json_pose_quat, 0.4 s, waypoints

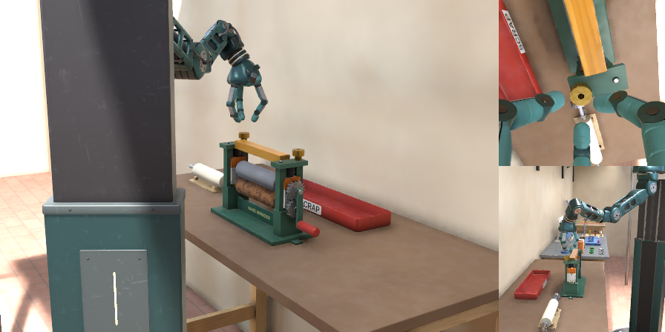R 597 -241 282, 0 0 -100, 26 96 0, 33, tips 0 -29 152, 20 11 151, -19 11 151. Base. Camera -1206 -201 574, 97 -3 -24, -3 -100 1
{"arm": {"position": [0.597, -0.241, 0.282], "rotation": [0.000, -0.133, -0.991, 0.001], "gripper": 0.033, "thumb": [0.000, -0.029, 0.152], "index": [0.020, 0.011, 0.151], "middle": [-0.019, 0.011, 0.151]}, "base": [0.000, 0.000, 0.000]}

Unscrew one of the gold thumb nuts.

{"arm": {"position": [0.597, -0.243, 0.276], "rotation": [-0.001, -0.151, -0.989, 0.000], "gripper": 0.040, "thumb": [0.000, -0.028, 0.153], "index": [0.025, 0.014, 0.153], "middle": [-0.024, 0.014, 0.153]}}
